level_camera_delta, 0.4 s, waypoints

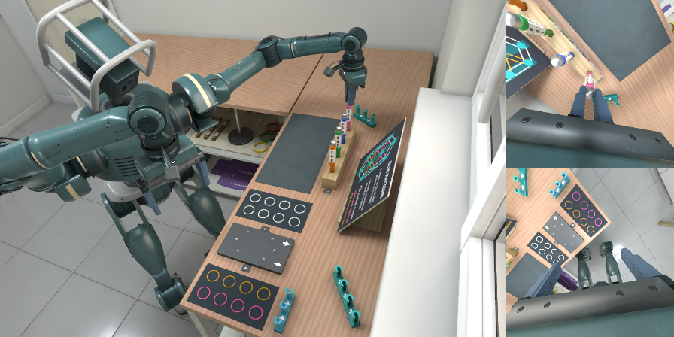R -225 538 503, 0 100 0, -81 0 -59, 110. L 236 701 1015, 0 100 1, -17 -1 99, 15. Base. Camera 1638, -9 69 72, 99 13 0

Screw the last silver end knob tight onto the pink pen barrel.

R500500500 L501500501500559500515 B500500500
